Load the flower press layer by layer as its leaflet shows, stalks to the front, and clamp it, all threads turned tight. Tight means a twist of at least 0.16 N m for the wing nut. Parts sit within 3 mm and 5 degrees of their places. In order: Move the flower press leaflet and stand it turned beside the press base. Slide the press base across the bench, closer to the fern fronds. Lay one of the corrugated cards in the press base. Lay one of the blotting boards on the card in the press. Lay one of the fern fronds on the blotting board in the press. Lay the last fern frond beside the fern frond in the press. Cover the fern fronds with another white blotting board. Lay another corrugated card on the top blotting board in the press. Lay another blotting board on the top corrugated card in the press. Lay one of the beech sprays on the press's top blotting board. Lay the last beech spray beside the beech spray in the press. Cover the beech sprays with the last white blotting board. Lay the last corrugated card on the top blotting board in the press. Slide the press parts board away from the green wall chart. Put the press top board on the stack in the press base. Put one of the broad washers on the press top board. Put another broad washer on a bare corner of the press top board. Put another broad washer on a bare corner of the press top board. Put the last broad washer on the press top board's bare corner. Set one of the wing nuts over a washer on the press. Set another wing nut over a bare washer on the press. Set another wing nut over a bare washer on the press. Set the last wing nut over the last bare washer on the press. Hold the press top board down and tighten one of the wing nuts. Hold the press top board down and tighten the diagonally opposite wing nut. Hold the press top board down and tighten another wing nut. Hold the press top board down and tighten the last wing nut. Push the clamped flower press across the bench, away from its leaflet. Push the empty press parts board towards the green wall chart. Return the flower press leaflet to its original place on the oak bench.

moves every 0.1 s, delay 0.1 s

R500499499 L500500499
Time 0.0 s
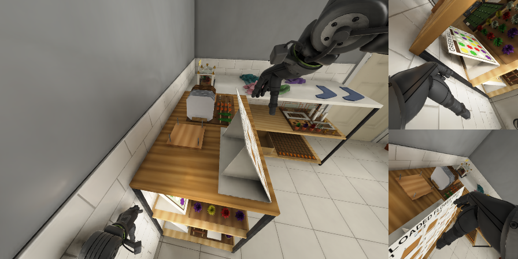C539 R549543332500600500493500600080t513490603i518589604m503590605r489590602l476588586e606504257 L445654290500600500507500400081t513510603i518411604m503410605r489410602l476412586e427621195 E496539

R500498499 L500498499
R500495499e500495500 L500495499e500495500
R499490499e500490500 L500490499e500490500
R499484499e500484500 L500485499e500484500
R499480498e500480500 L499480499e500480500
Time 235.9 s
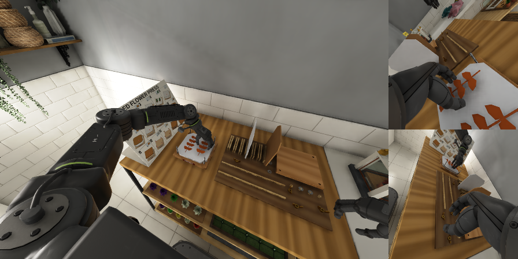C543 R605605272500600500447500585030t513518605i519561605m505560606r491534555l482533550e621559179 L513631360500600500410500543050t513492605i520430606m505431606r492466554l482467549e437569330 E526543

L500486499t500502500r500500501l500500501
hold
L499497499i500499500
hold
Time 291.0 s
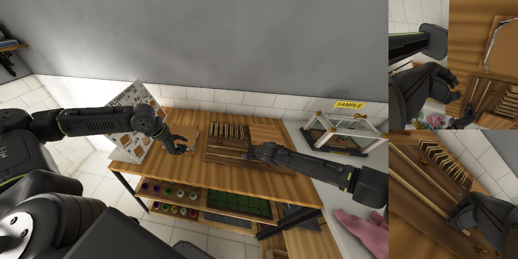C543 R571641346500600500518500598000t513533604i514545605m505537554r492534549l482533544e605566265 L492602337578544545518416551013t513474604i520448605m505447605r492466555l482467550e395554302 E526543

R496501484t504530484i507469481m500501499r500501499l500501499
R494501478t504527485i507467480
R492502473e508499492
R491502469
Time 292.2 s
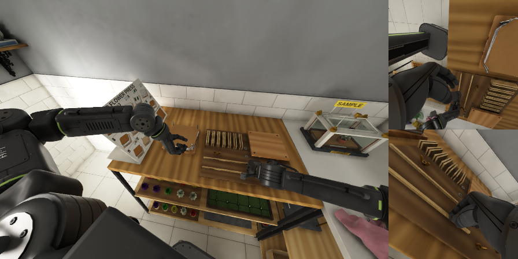C543 R564640323500600501518499598000t513543601i513550607m505538553r491535547l482535542e613566255 L492602337578544545518416551013t513474604i520448605m505447605r492466555l482467550e395554302 E526543

R496503487
R498503491
hold
hold
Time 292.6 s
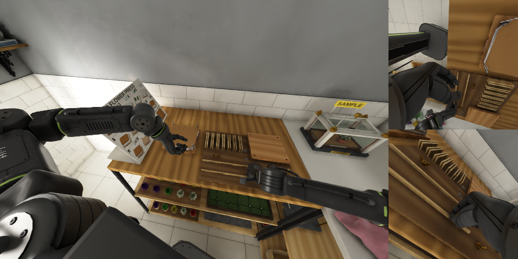C543 R563640320500600501518499598000t513543601i513551607m505538553r491535547l482535542e614566254 L492602337578544545518416551013t513474604i520448605m505447605r492466555l482467550e395554302 E526543

hold
Rt502510495i504480493
R499502494t500499500i500499500
R498502494i497501500
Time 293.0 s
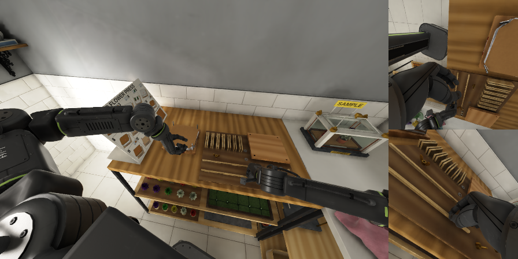C543 R563640320500600501518499598000t514544600i522553608m505538553r491535547l482535542e614566254 L492602337578544545518416551013t513474604i520448605m505447605r492466555l482467550e395554302 E526543

Rt499497501i492500499
Rt499496501i497499499
Rt500496501i499499499
Rt500488502i499501498m500499503r500500502l500499503
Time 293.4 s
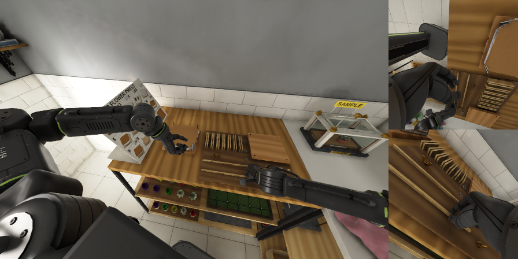C543 R562641320500600501518500598000t513541601i514557608m505538553r491535547l482535542e614566254 L492602337578544545518416551013t513474604i520448605m505447605r492466555l482467550e395554302 E526543

Rt500485503i499501497m500500505r500499503
Rt500486502i499499496m500500505r500498504l500498505
Ri499498497m500500505r500499505l500499502
Rt500495501i499497499m500499503
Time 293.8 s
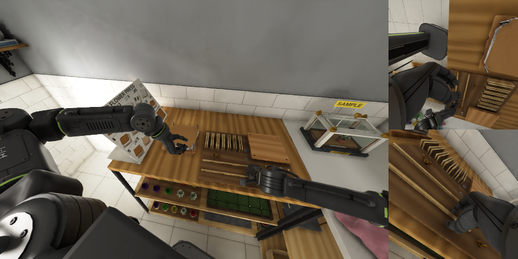C543 R562641320500600500518500598009t513527604i513558604m505538559r491534552l481533547e614566254 L492602337578544545518416551013t513474604i520448605m505447605r492466555l482467550e395554302 E526543

R500498499t500501500i499500500m500499504r500500504l501500503
R500493498t501513497i502490499m500499501r500500501l501500502
R500485498t503524491i504479494m500500498r500501498l501500500
R500479498t503527487i504474490m500500497r500500497l501500498
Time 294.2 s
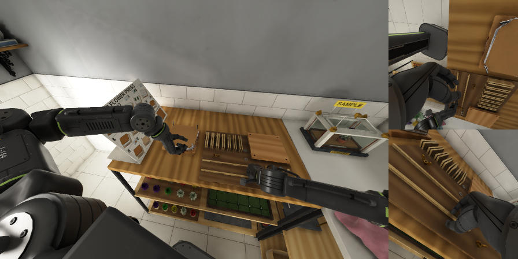C543 R562639319500600500518500598000t514537601i514551603m505536561r491534554l482533549e614565254 L492602337578544545518416551013t513474604i520448605m505447605r492466555l482467550e395554302 E526543

R500478499t499486503i498505502m500500502r500500502l500500501
R500482499i497509503r500500502
Rt499483505r500500502
Ri498504501r500500501l500500501
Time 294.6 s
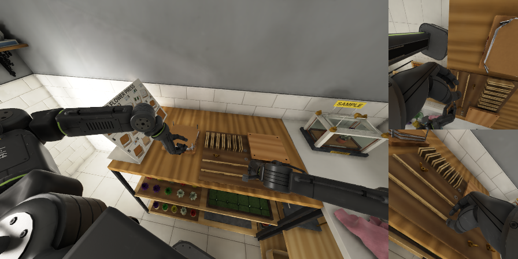C543 R562633319500600500518500598007t513525604i514555605m505536562r492534555l482533549e615562253 L492601337578544545518416551013t513474604i520448605m505447605r492466555l482467550e395554302 E526543

R500499499i499501500
Ri499500500
hold
R500496499e499495502
R500489499e500491501
R500478499e502484499
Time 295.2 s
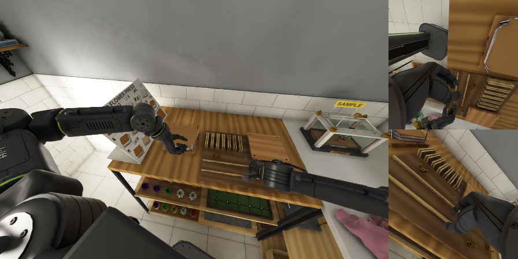C543 R562632319500600500518500598011t513523605i513556605m505536562r492534556l482533550e615560253 L492601337578544545518416551013t513474604i520448605m505447605r492466555l482467550e395554302 E526543

R500466500
R500463499
R500467499
R500476499
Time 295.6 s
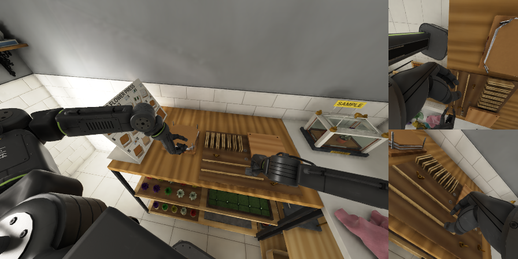C543 R562621320500600500518500598011t513523605i513556605m505536562r492534556l482533550e616553252 L492601337578544545518416551013t513474604i520448605m505447605r492466555l482467550e395554302 E526543

hold
hold
hold
hold
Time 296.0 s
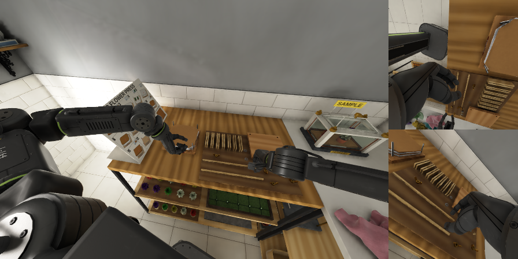C543 R562616320500600500518500598011t513523605i513556605m505536562r492534556l482533550e617552252 L492601337578544545518416551013t513474604i520448605m505447605r492466555l482467550e395554302 E526543

B503499505
B512494518
B524489535
B535485550
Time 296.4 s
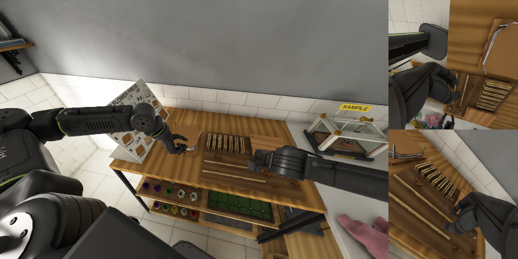C543 R563616320500600500518500598011t513523605i513556605m505536562r492534556l482533550e618552253 L492601338578543545518416550013t513474604i520448605m505447605r492466555l482467550e397554304 E526543

B540483558
B541483559
B536485552
B527489540
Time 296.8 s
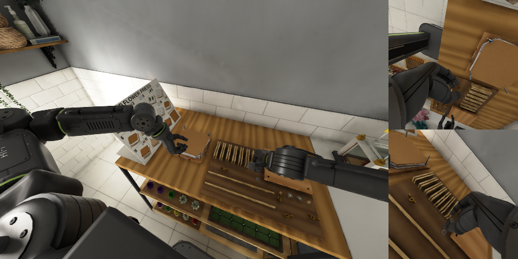C544 R562617319500600500518501598011t513523605i513556605m505536562r492534556l482533550e615552251 L491602337578544545518416551013t513474604i520448605m505447605r492466555l482467550e394554302 E526543

B515494523
hold
hold
hold
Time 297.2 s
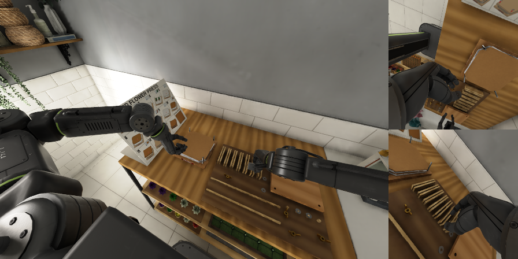C543 R562616319500600500518500598011t513523605i513556605m505536562r492534556l482533550e617552252 L492601336578544545518416551013t513474604i520448605m505447605r492466555l482467550e395554302 E526543

hold
hold
hold
hold
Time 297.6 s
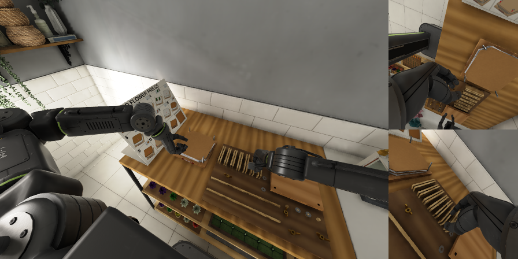C543 R562616320500600500518500598011t513523605i513556605m505536562r492534556l482533550e616552252 L492601337578544545518416551013t513474604i520448605m505447605r492466555l482467550e395554302 E526543

hold
E491501
E468503
E436505
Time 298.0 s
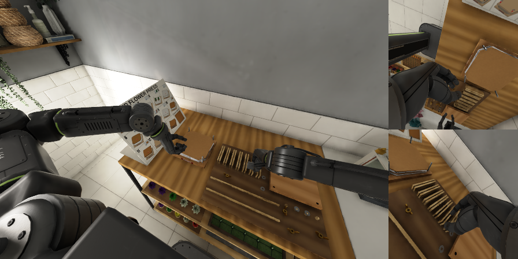C544 R558616322500600500514500599011t513523605i513556605m505536562r492534556l482533550e616552257 L487601336576544548516416551013t513474604i520448605m505447605r492466555l482467550e392554298 E523543

E407507
E392508
E397508
E421506
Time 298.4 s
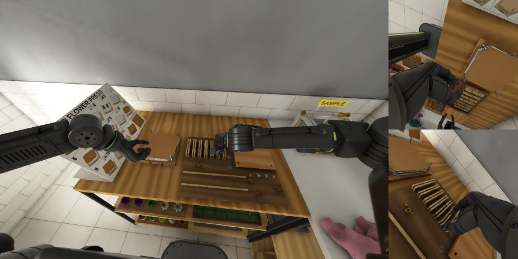C545 R516615337500600500472500596011t513523605i513556605m505536562r492534556l482533550e595551301 L445601321550544575494416554013t513474604i520448605m505447605r492466555l482467550e374553247 E499545

hold
hold
hold
hold
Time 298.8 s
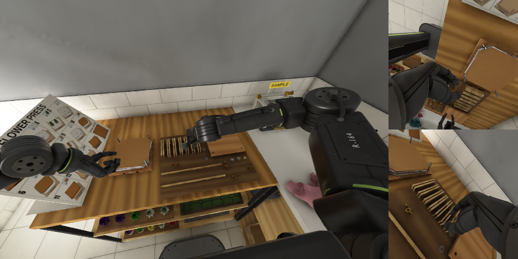C546 R499615338500600500457500590011t513523605i513556605m505536562r492534556l482533550e582551315 L431600312537544582485416552013t513474604i520448605m505447605r492466555l482467550e373553227 E490546

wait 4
L501500500499499500500
L500500502498496499500
L499501505496493498500
L498502507494489497500
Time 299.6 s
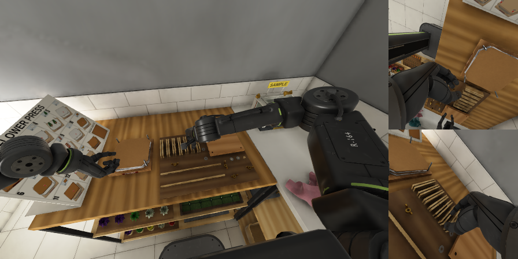C546 R498615338500600500457500590011t513523605i513556605m505536562r492534556l482533550e582551315 L431601312535545582483417553013t513474604i520448605m505447605r492466555l482467550e373553228 E490546

L497502510492485496500
L497503512491481495500
L497504514489477494500
L497504516488473493500
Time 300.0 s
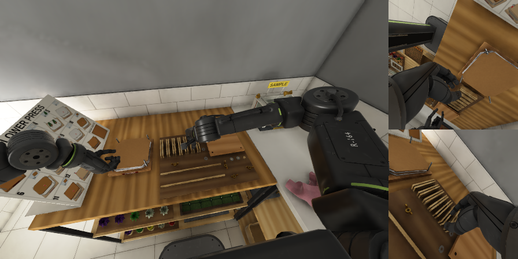C546 R498615338500600500457500590011t513523605i513556605m505536562r492534556l482533550e582551315 L429602316522552583468424556013t513474604i520448605m505447605r492466555l482467550e373551234 E490546

L498504518486470492500
L500504520485467491500
L503504521484463490500
L506504521483460490500
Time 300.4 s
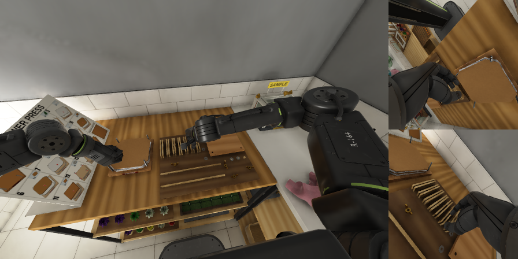C546 R498615338500600500457500590011t513523605i513556605m505536562r492534556l482533550e582551315 L427604323497565576440438551013t513474604i520448605m505447605r492466555l482467550e375549245 E490546

L510504522483457489500
L514504523483454488500
L519504523482452488500
L525503523481450487500
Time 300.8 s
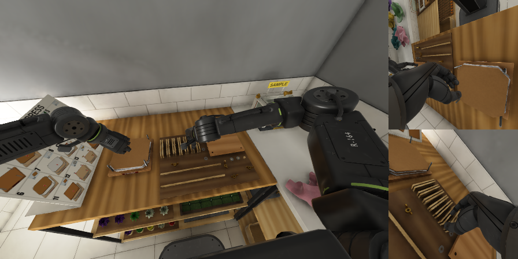C546 R498615338500600500457500590011t513523605i513556605m505536562r492534556l482533550e582551315 L430607331472582550412457521013t513474604i520448605m505447605r492466555l482467550e381548259 E490546

L530502523481448487500
L536501524481446486500
L542501524482445486500e530505540
L547501524481444486500e532507538
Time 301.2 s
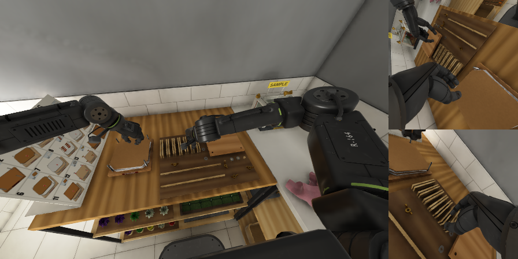C546 R498615338500600500457500590011t513523605i513556605m505536562r492534556l482533550e582551315 L441608338468594507409471469013t513474604i520448605m505447605r492466555l482467550e390548273 E490546

L551500524481443485500e535507537
L555499524481443485500e537506534
L558499524481443485500e539507532
L559499523481444486500e541508530
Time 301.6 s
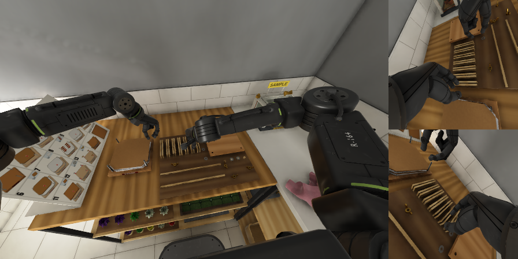C546 R498615338500600500457500590011t513523605i513556605m505536562r492534556l482533550e582550315 L460608346495595468445471422013t513474604i520448605m505447605r492466555l482467550e403550286 E490546

L559498522480444486500e542510528
L559499520480445486500
L558498519480447487500
L556499517481449488500
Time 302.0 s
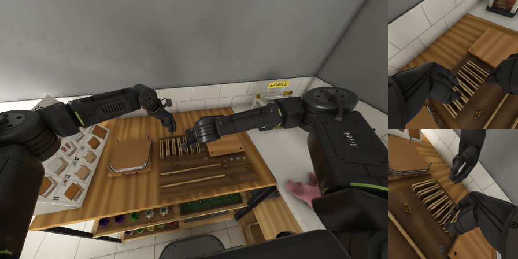C546 R498616338500600500457500590011t513523605i513556605m505536562r492534556l482533550e582551315 L482609354538581456498453412013t513474604i520448605m505447605r492466555l482467550e418554295 E490546

L553499515481451489500
L550500512481453489500
L546501510481456490500
L542501508482459491500
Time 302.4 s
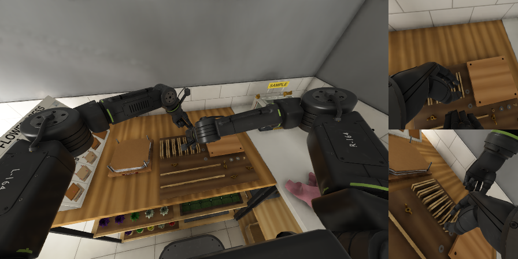C546 R498616338500600500457500590011t513523605i513556605m505536562r492534556l482533550e582551315 L502608360571564471537431438013t513474604i520448605m505447605r492466555l482467550e432556300 E490546

L538501505483462492500e534510506
L534502503484465493500e532510505
L529502501485469494500e528509503
L525501500487473495500
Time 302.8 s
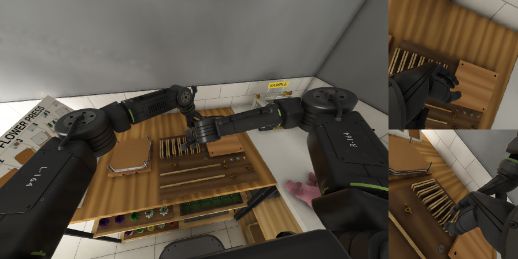C546 R498616338500600500457500590011t513523605i513556605m505536562r492534556l482533550e582551314 L516608363585553495550417476013t513474604i520448605m505447605r492466555l482467550e443558302 E490546

L521501499489477496500
L517501498491481497500
L513501498493485498500
L509501498495489498500
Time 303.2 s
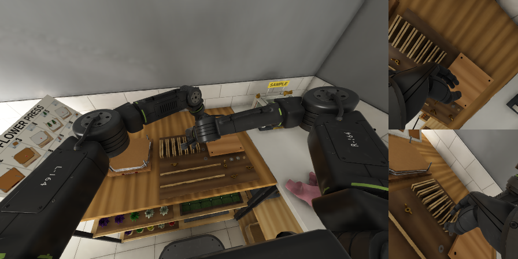C546 R498615338500600500457500590011t513523605i513556605m505536562r492534556l482533550e582551314 L524608364586549511550413502013t513474604i520448605m505447605r492466555l482467550e449559302 E490546

L505500498496493499500
hold
hold
hold
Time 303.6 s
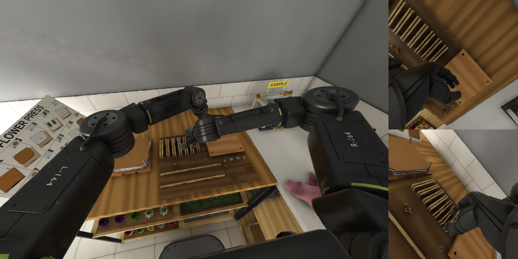C546 R498615338500600500457500590011t513523605i513556605m505536562r492534556l482533550e582551314 L526609364586549516548413510013t513474604i520448605m505447605r492466555l482467550e451559302 E490546

hold
hold
hold
L498499498
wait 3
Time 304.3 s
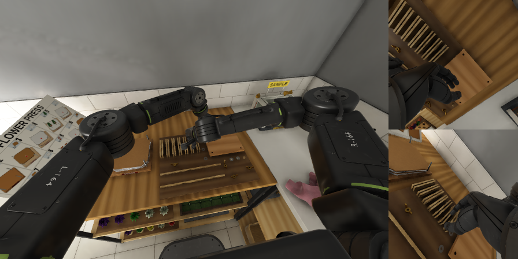C546 R498615338500600500457500590011t513523605i513556605m505536562r492534556l482533550e582551314 L526609364586549516548413510013t513474604i520448605m505447605r492466555l482467550e451559302 E490546

R505497502498503502500
R511493506494506504500
R522488513489511508500
R531483518485515512500
R539480523481519514500
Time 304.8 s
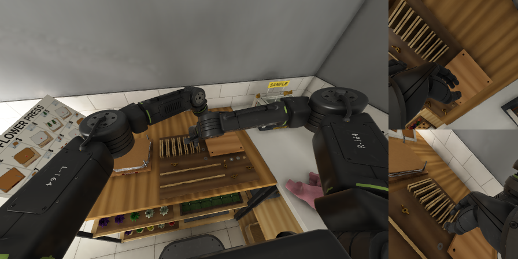C546 R503613341493599491465506594011t513523605i513556605m505536562r492534556l482533550e589550311 L526608364586549516548413510013t513474604i520448605m505447605r492466555l482467550e452559302 E490546

R547478529479522515500
R498499498499499501500 L498498499501500498500
L497498499502500498500
Rl501500501
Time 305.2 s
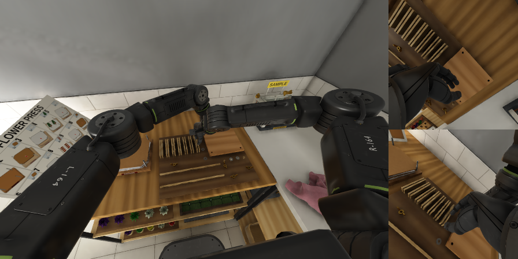C546 R505611341490599489469508595011t513523605i513556605m505536562r492534555l482533550e590550311 L528608364585552513550414512013t513474604i520448605m505447605r492466555l483467550e455559301 E490546

L499499499
hold
R501499496498501501500 L499500498501499499500
R504498490498502501500 L497500498
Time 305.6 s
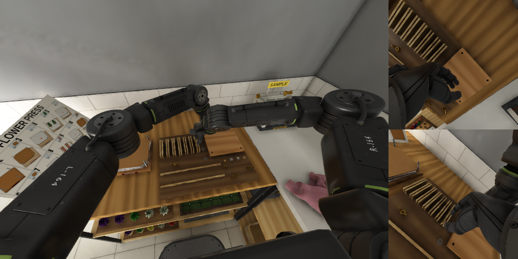C546 R505611341489599487469509595011t513523605i513556605m505536562r492534556l483533550e590550310 L528608365585550515549414510013t513474604i520448605m505447605r492466555l482467550e454559302 E490546

R510497481496504502500 L496500497501499499500
R517495469495507503500 L496500497502499498500
R523494464493510503500 L496500497
R526494466491513503500 L497500497
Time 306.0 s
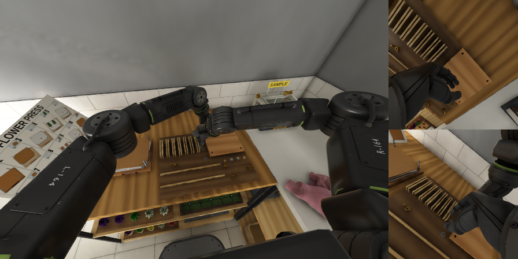C546 R509610333485598483475512596011t513523605i513556605m505536562r492534556l483533550e597551306 L527609364586549516548413509013t513474604i520448605m505447605r492466555l482467550e451559302 E490546

R528496476489515504500e526499479 L497500498501500499500
R528498491488516504500e523499480
R528499504487517505500e520499481 L498499498
R527500512487517505500
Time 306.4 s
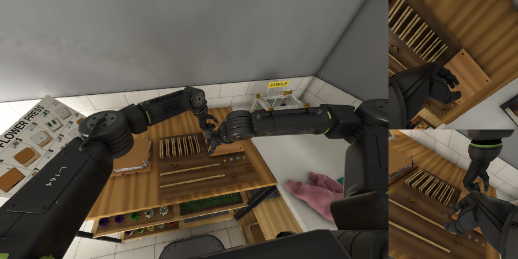C546 R519609327476594474492524597011t513523605i513556605m505536562r492534556l483533550e606551299 L526609364586548517547412509013t513474604i520448605m505447605r492466555l482467550e450560302 E490546

R527500515487518505500
R527501515488518504500
R528501515488518504500 L499499499
R528501515488518505500
